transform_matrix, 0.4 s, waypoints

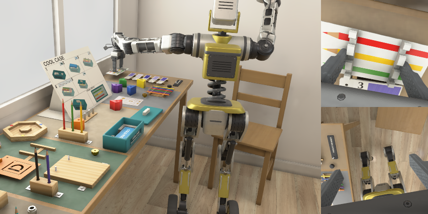R 401 -39 399, 0 0 -100, 0 -100 0, 110. L 420 619 54, 0 1 -100, 97 -25 0, 85. Base. Camera -1757 177 654, 93 6 -36, 9 -99 6
right matrix: 1.000 0.000 0.000 0.401 0.000 -1.000 0.000 -0.039 0.000 0.000 -1.000 0.399; gripper: 0.110
left matrix: 0.252 0.968 -0.002 0.420 0.968 -0.252 0.006 0.619 0.005 -0.004 -1.000 0.054; gripper: 0.085
base: 0.000 0.000 0.000

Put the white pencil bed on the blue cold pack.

left matrix: 0.502 0.865 -0.008 0.416 0.865 -0.502 0.006 0.600 0.001 -0.010 -1.000 0.102; gripper: 0.075
